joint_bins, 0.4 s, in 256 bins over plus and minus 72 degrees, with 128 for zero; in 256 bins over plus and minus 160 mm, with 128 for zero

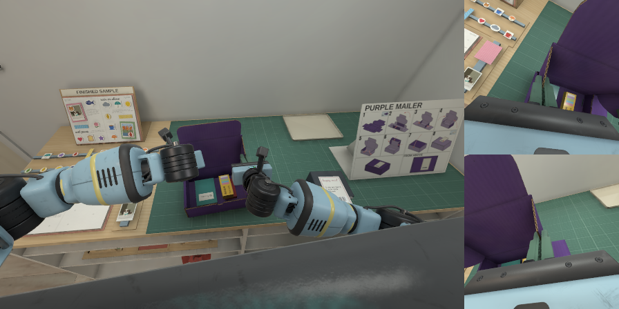R joints 44 31 -66 116 -21 -76 75, 505 -117 161, 93 1 -37, -1 -100 -3, 2. L joints 78 24 -86 110 30 -95 93, 497 82 173, 63 12 -77, 19 -98 1, 2. Torso joints 506. Base. Camera 106 -12 630, 66 -10 -74, -16 -99 0

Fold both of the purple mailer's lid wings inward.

129 128 129 128 131 127 126 1 128 128 129 126 131 128 126 0 128 128 128 128
